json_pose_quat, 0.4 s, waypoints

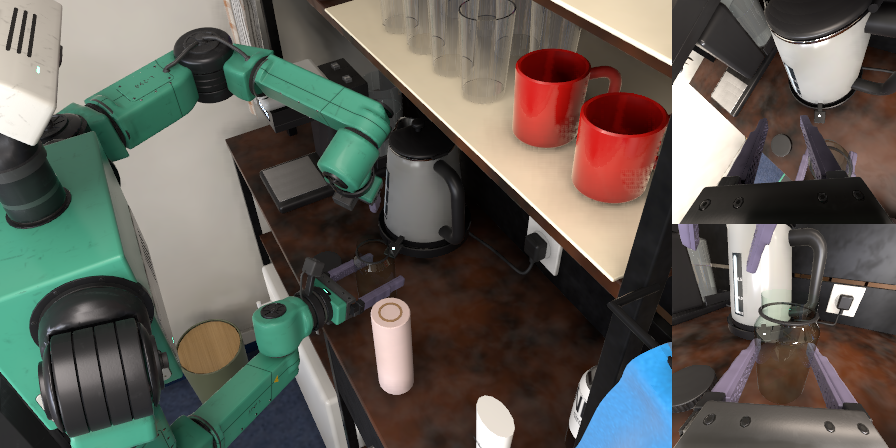R 474 88 52, 93 30 -21, 31 -95 0, 68. L 477 164 161, 24 53 -81, 61 -73 -30, 47. Camera 196 -606 864, 21 70 -68, 91 -39 -12
{"right": {"position": [0.474, 0.088, 0.052], "rotation": [0.099, -0.769, -0.120, -0.621], "gripper": 0.068}, "left": {"position": [0.477, 0.164, 0.161], "rotation": [0.228, -0.908, -0.286, -0.206], "gripper": 0.047}}

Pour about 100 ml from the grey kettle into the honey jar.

{"right": {"gripper": 0.058}, "left": {"position": [0.493, 0.150, 0.182], "rotation": [0.301, -0.910, -0.153, -0.241]}}
